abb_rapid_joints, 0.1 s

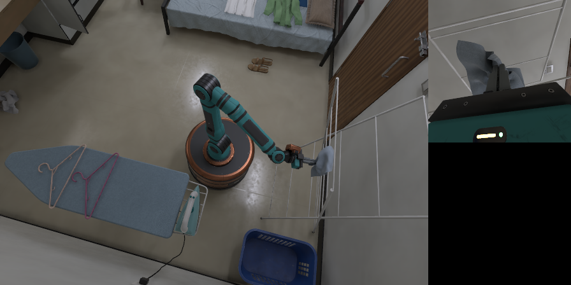R joints -68 -16 135 118 34 -129, 175 576 958, -14 97 -17, -99 -14 0, 2. Camera 750 101 2223, -39 -8 -92, -25 97 2
MoveAbsJ [-68.0,-15.5,134.7,118.1,34.0,-128.7], vmax, fine, tool0;
g_MoveTo 2.1;

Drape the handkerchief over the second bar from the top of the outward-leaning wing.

MoveAbsJ [-68.0,-15.5,134.7,118.0,34.1,-128.6], vmax, fine, tool0;
g_MoveTo 0.0;
